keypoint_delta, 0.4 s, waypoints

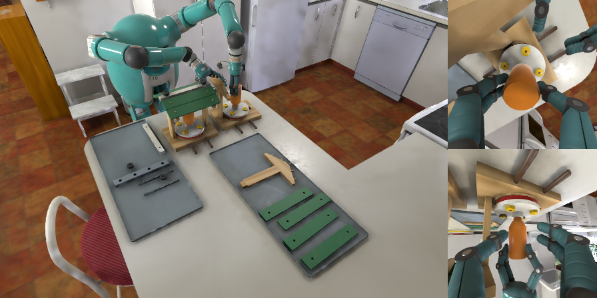R -22 751 1224, 71 53 -46, 54 1 84, 47, tips 0 -32 145, 12 32 146, -12 32 147. L 52 718 1158, 1 100 -1, 16 0 99, 44, tips 0 30 145, 12 -29 146, -12 -31 147. Base. Camera 874, 0 69 72, 100 0 0

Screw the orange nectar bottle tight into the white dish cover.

R500500500509501512493500488t500508500i500493500m500492500 L500504500497499485502499515t500473490i500521494m500524493 B500500500
